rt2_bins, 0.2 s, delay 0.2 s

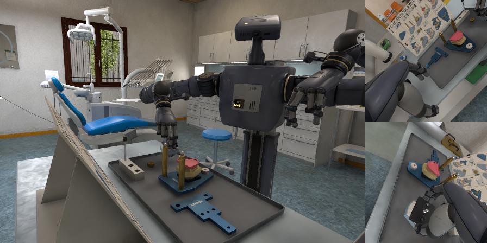R 418 -162 78, 0 0 -100, 56 83 0, 53, tips 15 12 124, 24 80 126, 6 80 125, -10 42 56, -22 42 51. L 389 279 227, 0 0 -100, -87 50 0, 68, tips 15 -5 125, 24 -88 125, 6 -88 126, -10 -40 66, -22 -39 59. Camera 1031 389 330, -76 -61 -20, -63 77 3

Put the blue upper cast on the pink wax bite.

0 144 158 139 128 128 142 154 128 128 128 128 128 128 128 128 128 128 128 128 128 128 128 128 128 128 128 128 128 74 128 128 128 128 128 128 128 128 128 128 128 128 128 128 128
